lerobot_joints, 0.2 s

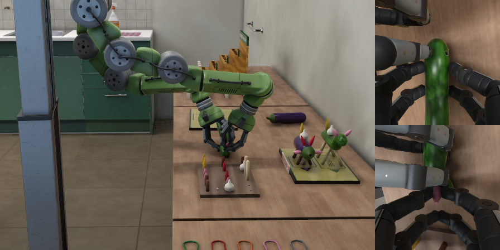R joints 0 32 30 21 143 135 149, 538 -143 52, -39 23 -89, 86 -26 -44, 6, tips 18 -11 146, 18 11 145, -18 6 146, -18 -4 146. L joints -30 -7 42 62 25 -81 32, 538 -81 35, 40 -27 -88, -84 29 -47, 26, tips 19 20 146, 18 -23 146, -18 -22 146, -18 22 146. Torso joints 772. Base. Camera 142 -1916 646, 14 95 -27, 99 -14 0
{"right_j1.pos": 0.1, "right_j2.pos": 31.9, "right_j3.pos": 30.2, "right_j4.pos": 21.3, "right_j5.pos": 142.9, "right_j6.pos": 135.2, "right_j7.pos": 148.5, "right_grip.pos": 5, "right_thumb_x.pos": 18.4, "right_thumb_y.pos": -11.3, "right_thumb_z.pos": 145.5, "right_index_x.pos": 18.4, "right_index_y.pos": 10.5, "right_index_z.pos": 145.1, "right_middle_x.pos": -18.4, "right_middle_y.pos": 5.8, "right_middle_z.pos": 145.5, "right_ring_x.pos": -18.4, "right_ring_y.pos": -3.8, "right_ring_z.pos": 145.7, "left_j1.pos": -30.3, "left_j2.pos": -6.6, "left_j3.pos": 41.6, "left_j4.pos": 62.2, "left_j5.pos": 25.4, "left_j6.pos": -80.8, "left_j7.pos": 32.2, "left_grip.pos": 21, "left_thumb_x.pos": 18.7, "left_thumb_y.pos": 19.9, "left_thumb_z.pos": 145.9, "left_index_x.pos": 18.4, "left_index_y.pos": -22.5, "left_index_z.pos": 145.8, "left_middle_x.pos": -18.4, "left_middle_y.pos": -22.3, "left_middle_z.pos": 146.2, "left_ring_x.pos": -18.4, "left_ring_y.pos": 21.5, "left_ring_z.pos": 146.5, "t1.pos": 772.0, "forward.pos": 0.0, "left.pos": 0.0, "turn_left.pos": 0.0}

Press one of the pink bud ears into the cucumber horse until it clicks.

{"right_j1.pos": -0.3, "right_j2.pos": 32.0, "right_j3.pos": 29.9, "right_j4.pos": 21.1, "right_j5.pos": 142.5, "right_j6.pos": 135.1, "right_j7.pos": 148.6, "right_grip.pos": 0, "right_thumb_x.pos": 18.4, "right_thumb_y.pos": -0.3, "right_thumb_z.pos": 140.5, "right_index_x.pos": 18.4, "right_index_y.pos": -5.5, "right_index_z.pos": 138.1, "right_middle_x.pos": -18.4, "right_middle_y.pos": -11.3, "right_middle_z.pos": 137.5, "right_ring_x.pos": -18.4, "right_ring_y.pos": 13.2, "right_ring_z.pos": 136.7, "left_j1.pos": -30.5, "left_j2.pos": -6.2, "left_j3.pos": 41.6, "left_j4.pos": 61.8, "left_j5.pos": 25.2, "left_j6.pos": -81.2, "left_j7.pos": 32.4, "left_grip.pos": 9, "left_thumb_x.pos": 18.6, "left_thumb_y.pos": -2.8, "left_thumb_z.pos": 135.8, "left_index_x.pos": 18.4, "left_index_y.pos": 10.9, "left_index_z.pos": 130.5, "left_middle_x.pos": -18.4, "left_middle_y.pos": 11.4, "left_middle_z.pos": 130.1, "left_ring_x.pos": -18.4, "left_ring_y.pos": -11.8, "left_ring_z.pos": 129.8, "t1.pos": 771.3, "forward.pos": -0.3, "left.pos": 0.1, "turn_left.pos": 0.0}
